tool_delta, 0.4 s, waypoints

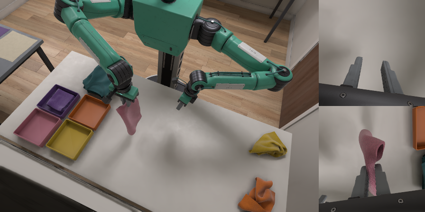R -118 738 440, 0 100 0, -91 0 41, 12. L 147 867 509, -25 97 -5, 52 18 84, 34. Base. Camera 1049, 3 86 50, 100 -4 0

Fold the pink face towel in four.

R500500500500500500496 L500500500500500500500 B510381501
